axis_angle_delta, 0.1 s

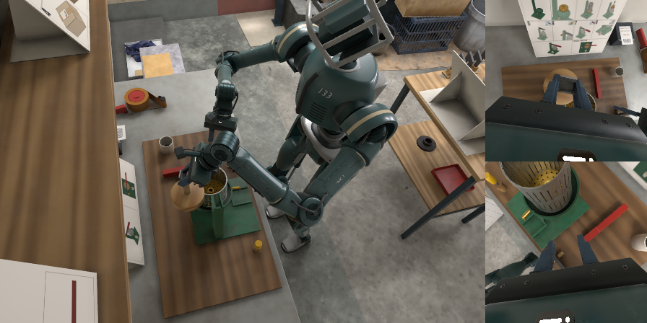R 444 -50 1027, 31 40 -86, 79 -61 1, 42. L 615 133 1196, 51 -26 -82, -45 -89 0, 26. Base. Camera 691 644 2050, -25 -49 -83, -92 39 5

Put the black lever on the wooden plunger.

right position: -3.1 -2.8 -3.2; rotation: 0.04 0.03 1.00 11.4
left position: -4.2 -2.8 0.2; rotation: -0.02 -0.01 1.00 9.5; gripper: 0.1
base: 0.0 0.0 0.0
